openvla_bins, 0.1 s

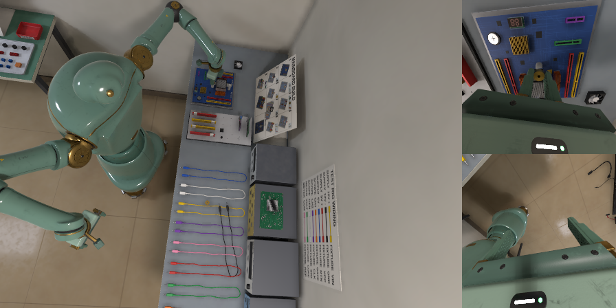R -511 280 995, -14 31 94, -40 85 -34, 110. L -99 -407 1492, -14 31 94, 36 -87 34, 21. Base. Camera 1371, 14 -31 -94

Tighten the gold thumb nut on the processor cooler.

128 128 128 128 128 128 255 128 128 128 121 139 166 24 128 128 128
